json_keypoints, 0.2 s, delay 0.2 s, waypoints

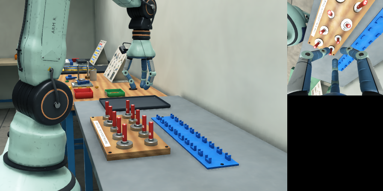R 279 161 190, -3 -4 -100, 100 0 -3, 32, tips 0 -24 147, 21 12 147, -21 12 146. Base. Camera -10 -887 380, 27 94 -20, 96 -27 0
{"arm": {"points": [281.7, 165.9, 309.5, 252.7, 161.0, 190.3, 304.4, 161.1, 188.9], "thumb": [0.0, -24.0, 146.6], "index": [20.7, 12.1, 146.6], "middle": [-20.5, 11.8, 146.2]}, "base": [0.0, 0.0, 0.000]}

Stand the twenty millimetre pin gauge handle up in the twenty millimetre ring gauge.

{"done": true}
